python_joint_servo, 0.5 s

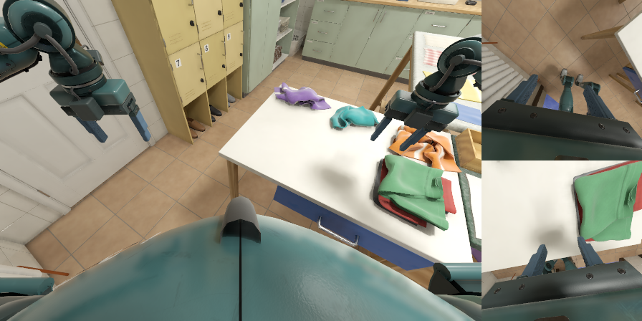R joints 99 72 -98 99 -87 90 -122, 439 -399 995, 0 1 -100, -53 -85 -1, 60. L joints 86 61 -71 116 -85 105 -123, 399 266 1052, 0 0 -100, 3 -100 0, 90. Torso joints 410. Base. Head 0 52. Camera 105 0 1331, 62 0 -78, 0 -100 0
right.servo_j([1.724, 1.261, -1.703, 1.728, -1.511, 1.576, -2.121])
right.gripper.move(0.060)
left.servo_j([1.509, 1.071, -1.241, 2.021, -1.478, 1.827, -2.152])
left.gripper.move(0.090)
torso.move(0.410)
base.move(0.000, 0.000, 0.000)
head.move(-0.001, 0.901)

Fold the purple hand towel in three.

right.servo_j([1.722, 1.260, -1.703, 1.726, -1.510, 1.575, -2.123])
left.servo_j([1.508, 1.069, -1.242, 2.018, -1.479, 1.827, -2.152])
base.move(0.040, 0.016, -0.088)
